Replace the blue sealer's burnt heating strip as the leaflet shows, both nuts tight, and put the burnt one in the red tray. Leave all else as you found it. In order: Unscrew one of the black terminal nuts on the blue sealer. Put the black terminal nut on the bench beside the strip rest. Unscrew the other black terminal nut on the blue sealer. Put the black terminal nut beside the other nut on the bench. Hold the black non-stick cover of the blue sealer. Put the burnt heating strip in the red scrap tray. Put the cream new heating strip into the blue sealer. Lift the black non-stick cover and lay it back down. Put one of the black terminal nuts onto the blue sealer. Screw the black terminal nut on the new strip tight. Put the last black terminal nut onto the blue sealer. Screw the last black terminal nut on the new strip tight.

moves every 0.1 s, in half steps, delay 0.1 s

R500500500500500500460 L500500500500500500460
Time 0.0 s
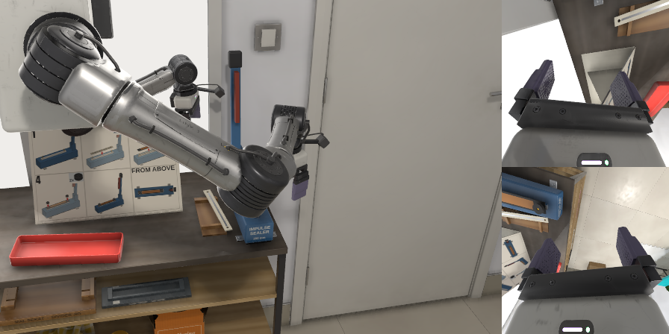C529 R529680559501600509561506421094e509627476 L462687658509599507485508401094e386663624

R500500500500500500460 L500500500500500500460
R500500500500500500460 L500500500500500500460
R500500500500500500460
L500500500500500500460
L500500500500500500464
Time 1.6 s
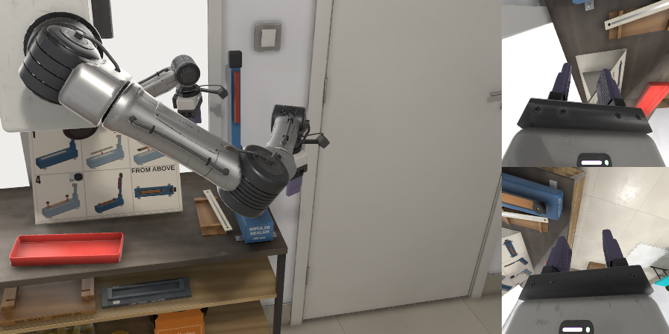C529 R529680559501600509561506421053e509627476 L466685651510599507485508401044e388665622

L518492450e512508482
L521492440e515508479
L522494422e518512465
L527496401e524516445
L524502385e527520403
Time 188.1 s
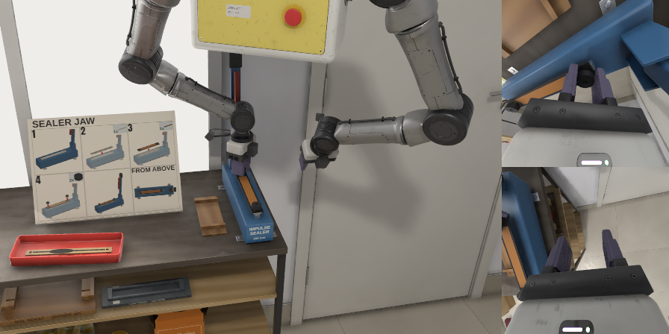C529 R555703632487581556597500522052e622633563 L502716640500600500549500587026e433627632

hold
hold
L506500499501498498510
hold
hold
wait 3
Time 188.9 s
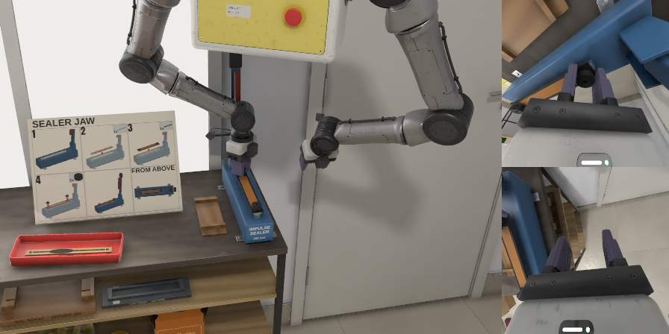C529 R555703632487582556597500522052e622633563 L502716639500600500551500586032e433626633

L502500501500476500500
L499500502500434500500
L498500499500400500500
L498500499500388500500
L500500500500388500500
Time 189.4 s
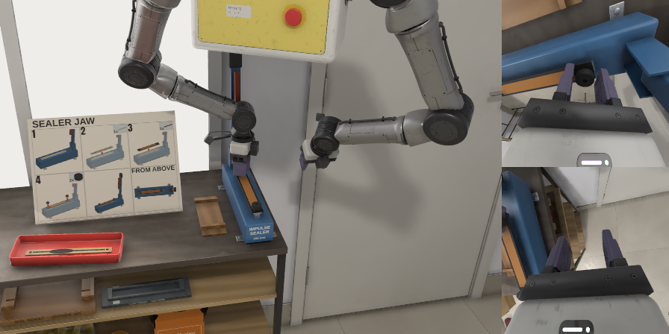C529 R555703632487582556597500522052e622633563 L502716640500600500512500599036e432629627

L502500501500388500500
L500500500502388501500e503522448
L500500500502388501500
L500500500501388498500
L501500498501388498500
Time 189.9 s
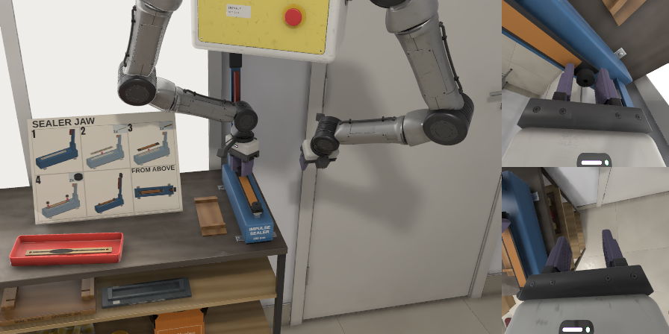C529 R555703632487582556597500522052e622632564 L502716640499600500422500563036e433636613

L501500498500388500500
L502500501500388500500e524520442
L500502500500388500500
L500500500502388501500
L501500498500388500500
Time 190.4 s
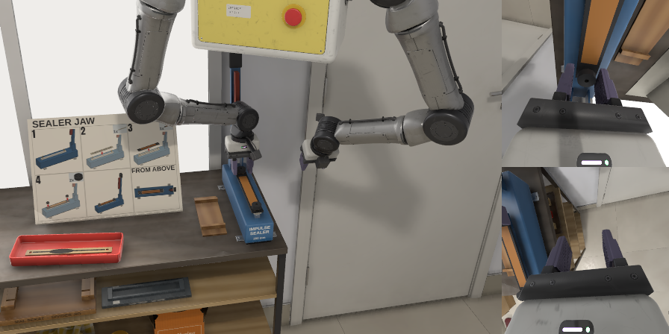C529 R555703632487582556597500522052e622632563 L502716640500600500406500467036e438641597

L502500501500390500500e544514440
L500500500500390500500
L500500500502388501500
L501500498502388501500e561504444
L502500501502388501500
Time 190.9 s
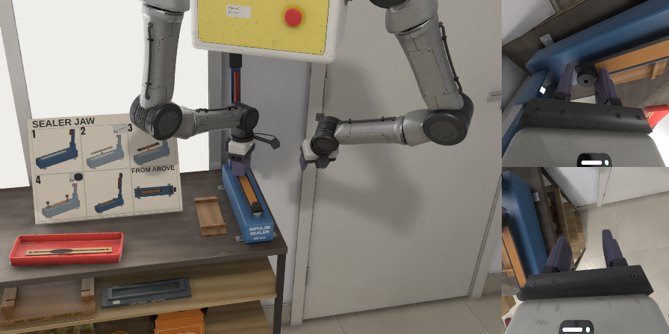C529 R555703632487582556597500522052e622633564 L502716640500600500478500403036e451645581

L500500503500388500500
L503500500500388500500e575496455
L501500498500414500500
L500498500502456501500
hold
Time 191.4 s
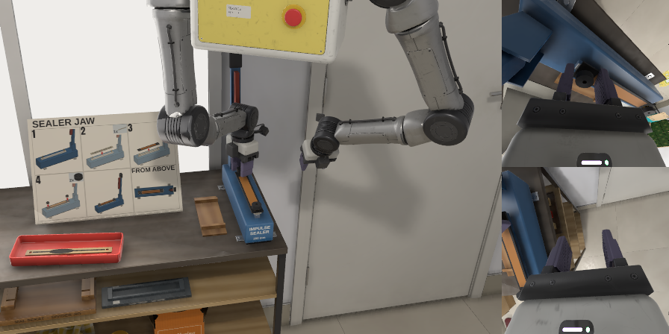C529 R555703631487582556597500522052e622633563 L502716639500600500566499425036e468644570

hold
hold
L502500501500500500480
hold
hold
hold
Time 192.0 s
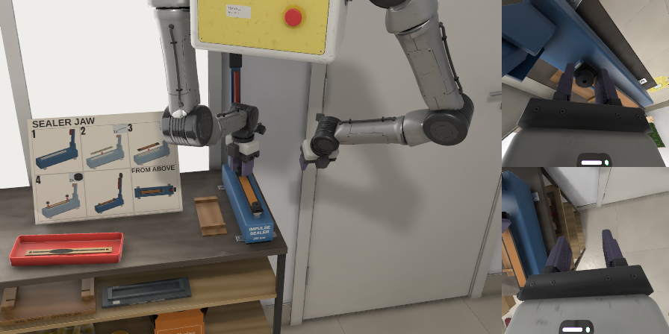C529 R555703632487582556597500522052e622633563 L502716639500600500571500429036e470644569

hold
hold
L500500500500526500500
L500500500500568500500e449504525
L500500500500600500500
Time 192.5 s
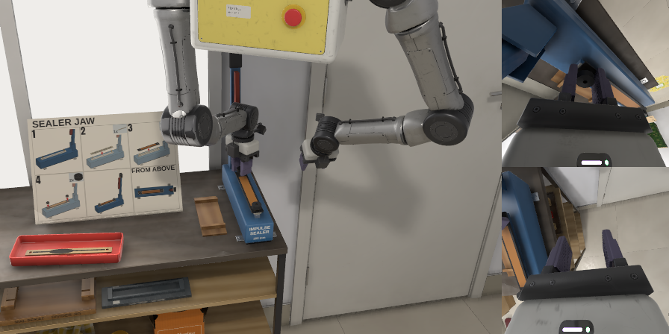C529 R555703632487582556597500522052e622633563 L502716640500600500566500425027e469644570

L500500500500610500500
L499500502500612500500e427502552
L499500502500614500500
L499500502500614500500
L500500503500612500500e444488566
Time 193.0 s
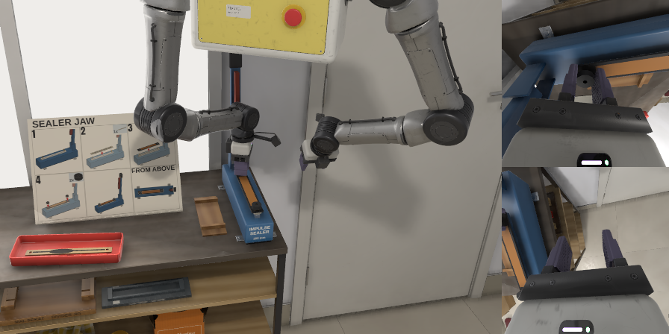C529 R555703631487582556597500522052e622633563 L502716639500600500477500403027e451645581

L499500504500612500500
L501500506500612500500
L501500506500612500500
L501500506500612500500
L503500505500614500500e473478571
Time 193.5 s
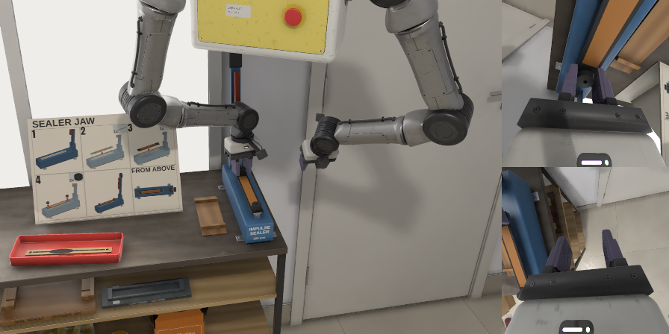C529 R554703631487582556597500522052e622632563 L502716639500600500405500468027e438641597

L503500505500614500500
L503500505500612500500
L503500505500612500500
L505500504501614498500
L506500505501614498500
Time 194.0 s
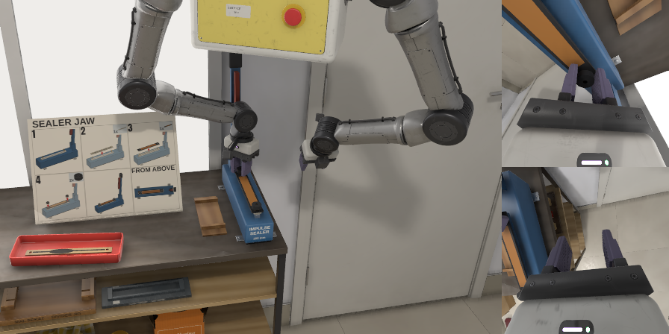C529 R554703631487582556597500522052e622632563 L502716639500600499422500563027e433636613

L506500502501612498500e501474562
L506500502501612498500
L506500502500612500500
L507500501500614500500
L506500499500590500500
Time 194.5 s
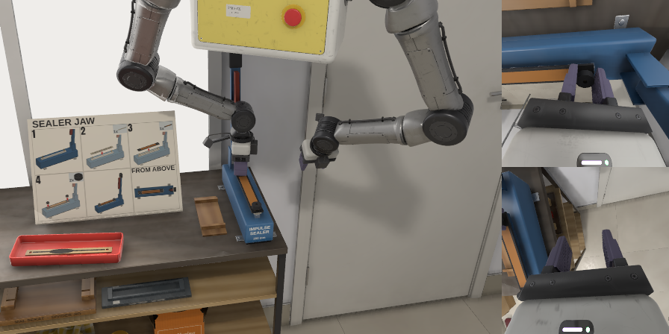C529 R554703632487582556597500522052e622633563 L502716639500600500512500599027e432629628

L506500499500546500500
hold
hold
L506500499500500500510
L506500499500500500509
hold
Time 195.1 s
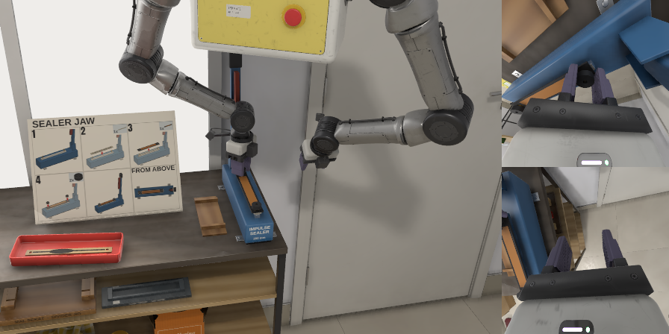C529 R554703632487582556597500522052e622633563 L502716640499600500551500586027e433626633

hold
hold
hold
L502498501501492498500
L502498501501454498500
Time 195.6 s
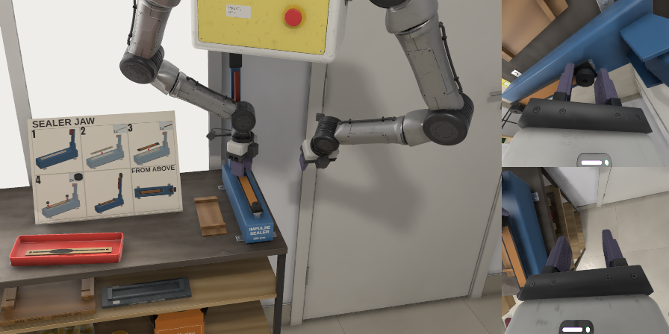C529 R555703632487582556597500522052e622633563 L502716640499600500550500587036e434627633

L500500500500414500500
L498502499500392500500
L498502499500388500500
L498500499500388500500e498522452
L500500500500388500500
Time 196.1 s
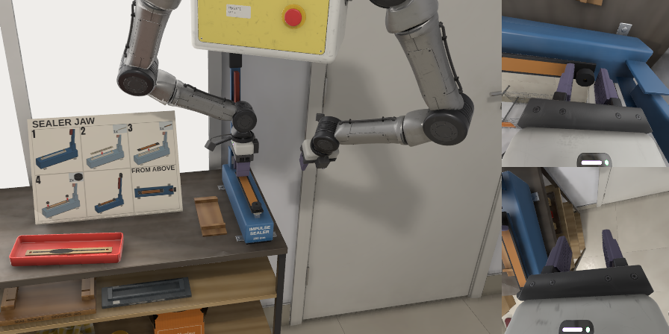C529 R555703632487582556597500522052e622633563 L502716640500600500472500596036e432632623

L502500501500388500500
L500502500500388500500
L500500500500388500500
L500500500500388500500
L501500498502388501500e519520441
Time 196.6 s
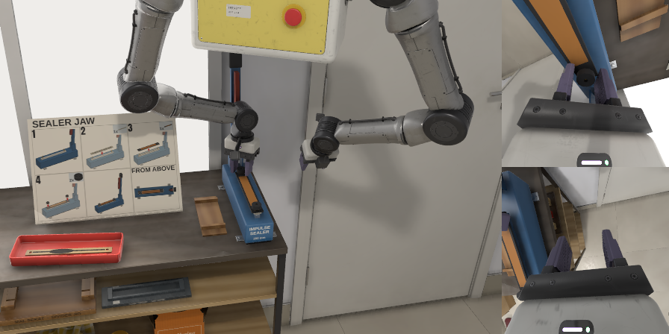C529 R555703632487582556597500522052e622632564 L502716640500600499404500527036e434638609

L501502498502388501500
L502500501503390500500
L500500500500390500500
L500500500500388500500
L500500500500388500500e546512440
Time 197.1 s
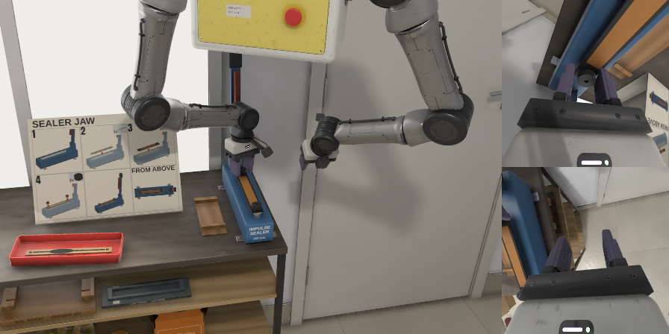C529 R555703632487582556597500522052e622632564 L502716640500600499426500433036e441643593

L501500498502388501500
L500500500502388501500
L503500500500388500500e563504445
L502500501500390500500
L500500503502388501500
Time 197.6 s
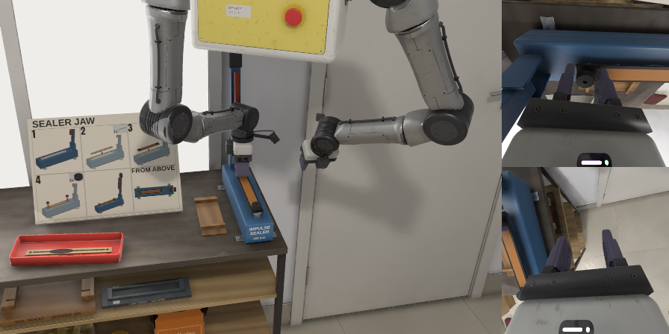C529 R555703632487582556597500522052e622632564 L502716640500600499518499402036e456645577

L501500498502396501500
L503500497502434501500
L502500501502474501500
hold
hold
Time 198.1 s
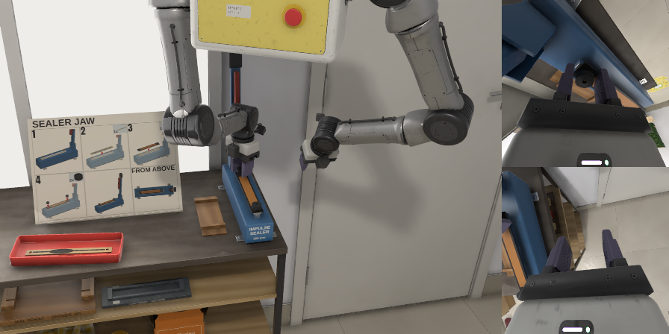C529 R555703632487582556597500522052e622633564 L502716640500600500571500430036e471644569

hold
L500500500
L500500500500502500480
hold
L500500500
hold
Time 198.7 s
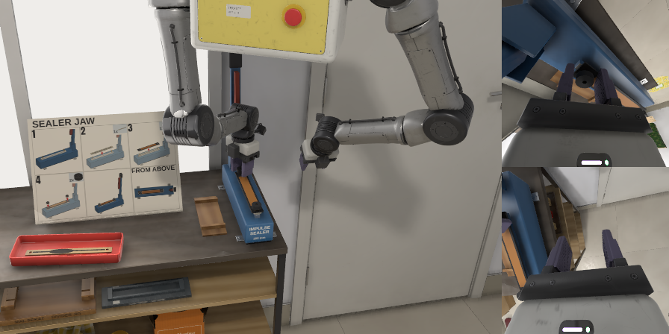C529 R555703632487582556597500522052e622633563 L502716640500600500570500429032e471644569

hold
hold
L501500498500524500500
L501500498500566500500
L500500500500600500500
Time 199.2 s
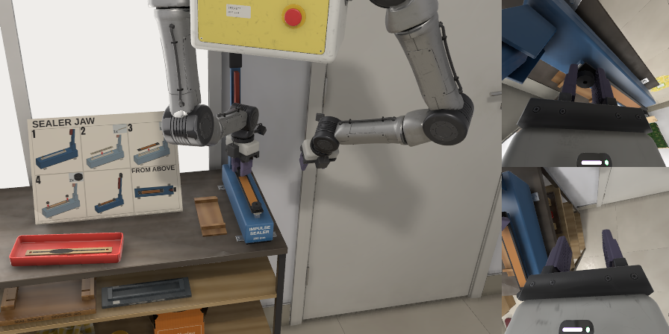C529 R555703632487582556597500522052e622633563 L502716640500600500566500425026e470644569

L500500500500612500500e424506546
L500500500500612500500
L500500500500612500500
L502500501500612500500e438494560
L500500503500612500500
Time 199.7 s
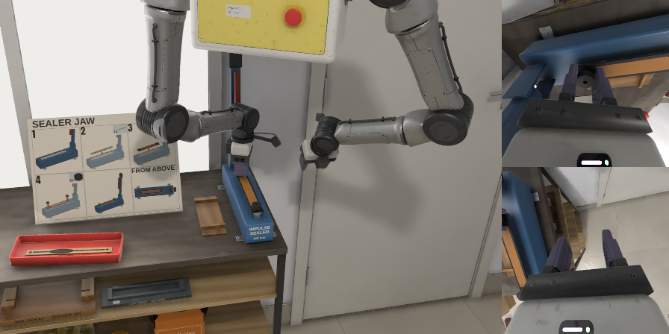C529 R555703632487582556597500522052e622633563 L502716639500600500477500403026e452645580

L500500503500612500500
L500500503500612500500
L500500503500612500500e459484570
L502500504500612500500
L502498504500612500500
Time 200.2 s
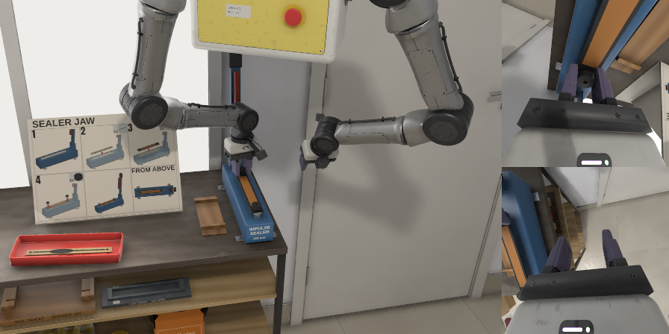C529 R554703631487582556597500522052e622633563 L502716639500600500405500468026e439642596

L502498504500612500500
L502498504502612501500
L502498504502612501500
L505498504502612501500e493474566
L505498504502612501500
